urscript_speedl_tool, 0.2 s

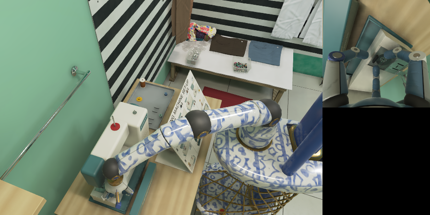R -192 1025 388, -9 99 7, -95 -11 30, 39, tips 0 -27 132, 24 14 133, -24 13 132. Base. Camera 1102, 0 77 64, 100 1 0

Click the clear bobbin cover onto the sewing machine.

speedl(in_tool([0.001, 0.002, -0.005, -0.13, 0.03, 0.05]), a=5)
rq_move(185)
set_thumb([0.000, 0.000, 0.000])
set_index([0.000, 0.000, 0.000])
set_middle([0.000, 0.000, 0.000])
set_base([0.000, 0.000, 0.00])
